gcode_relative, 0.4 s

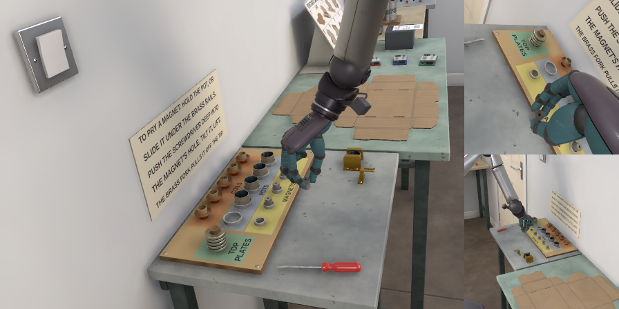R 540 -4 65, -1 0 -100, 78 63 -1, 9, tips 15 35 124, 24 59 125, 6 59 125, -10 43 57, -22 42 52. Base. Camera 242 772 554, 46 -77 -44, -88 -44 -15

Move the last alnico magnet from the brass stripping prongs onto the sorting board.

G91 G1 X35.4 Y40.5 Z-0.3 A-0.5 B-0.3 C-15.8 S0.0
M100 (thumb) 1.0 3.5 -1.5
M100 (index) 0.2 -1.5 -0.6
M100 (middle) 0.2 -2.3 -1.2
M100 (ring) 0.1 -0.1 -0.9
M100 (little) -0.2 0.4 0.0
